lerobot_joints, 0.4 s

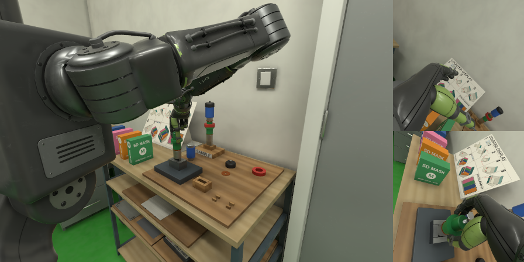R joints 113 37 -127 116 -117 34 -125, 463 -78 967, 1 0 -100, 77 64 1, 46, tips 16 16 125, 24 76 126, 6 77 126, -10 40 66, -21 39 60. L joints 10 47 34 135 69 -71 85, 430 299 1220, 53 -81 -25, -84 -54 -3, 96, tips 15 12 123, 21 -106 124, 4 -106 125, -13 -107 122, -28 -104 102. Torso joints 444. Base. Camera -175 -440 1213, 88 38 -29, 39 -92 -1
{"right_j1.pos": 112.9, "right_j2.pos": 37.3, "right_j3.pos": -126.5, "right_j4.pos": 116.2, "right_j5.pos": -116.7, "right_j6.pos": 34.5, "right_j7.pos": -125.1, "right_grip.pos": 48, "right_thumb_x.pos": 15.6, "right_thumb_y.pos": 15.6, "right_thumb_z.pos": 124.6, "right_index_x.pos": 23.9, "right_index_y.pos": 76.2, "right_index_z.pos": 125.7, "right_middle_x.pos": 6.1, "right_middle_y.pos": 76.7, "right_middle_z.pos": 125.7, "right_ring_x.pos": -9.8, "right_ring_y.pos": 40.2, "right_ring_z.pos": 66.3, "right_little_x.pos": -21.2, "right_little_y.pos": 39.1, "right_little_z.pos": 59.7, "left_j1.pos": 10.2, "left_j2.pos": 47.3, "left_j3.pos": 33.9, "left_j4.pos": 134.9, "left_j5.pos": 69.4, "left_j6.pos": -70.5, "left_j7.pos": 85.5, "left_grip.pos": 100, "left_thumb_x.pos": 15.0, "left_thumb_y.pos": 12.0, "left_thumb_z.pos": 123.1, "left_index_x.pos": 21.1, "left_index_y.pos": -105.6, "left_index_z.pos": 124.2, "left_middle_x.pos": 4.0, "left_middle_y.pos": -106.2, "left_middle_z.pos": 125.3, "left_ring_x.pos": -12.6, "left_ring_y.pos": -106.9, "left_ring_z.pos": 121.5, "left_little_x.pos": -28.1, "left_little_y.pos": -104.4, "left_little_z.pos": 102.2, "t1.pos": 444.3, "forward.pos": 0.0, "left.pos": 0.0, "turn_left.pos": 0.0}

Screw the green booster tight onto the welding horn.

{"right_j1.pos": 106.8, "right_j2.pos": 30.9, "right_j3.pos": -117.6, "right_j4.pos": 119.7, "right_j5.pos": -127.3, "right_j6.pos": 66.3, "right_j7.pos": -82.1, "right_grip.pos": 28, "right_thumb_x.pos": 17.9, "right_thumb_y.pos": 45.9, "right_thumb_z.pos": 116.3, "right_index_x.pos": 21.9, "right_index_y.pos": 61.3, "right_index_z.pos": 122.4, "right_middle_x.pos": 6.3, "right_middle_y.pos": 62.5, "right_middle_z.pos": 121.0, "right_ring_x.pos": -9.8, "right_ring_y.pos": 40.2, "right_ring_z.pos": 61.8, "right_little_x.pos": -20.2, "right_little_y.pos": 39.1, "right_little_z.pos": 56.6, "left_j1.pos": 10.2, "left_j2.pos": 47.2, "left_j3.pos": 33.9, "left_j4.pos": 134.9, "left_j5.pos": 69.4, "left_j6.pos": -70.5, "left_j7.pos": 85.5, "left_grip.pos": 100, "left_thumb_x.pos": 15.0, "left_thumb_y.pos": 11.9, "left_thumb_z.pos": 123.1, "left_index_x.pos": 21.1, "left_index_y.pos": -105.6, "left_index_z.pos": 124.2, "left_middle_x.pos": 4.0, "left_middle_y.pos": -106.2, "left_middle_z.pos": 125.3, "left_ring_x.pos": -12.6, "left_ring_y.pos": -106.9, "left_ring_z.pos": 121.5, "left_little_x.pos": -28.2, "left_little_y.pos": -104.4, "left_little_z.pos": 102.2, "t1.pos": 444.2, "forward.pos": 0.0, "left.pos": 0.0, "turn_left.pos": 0.0}
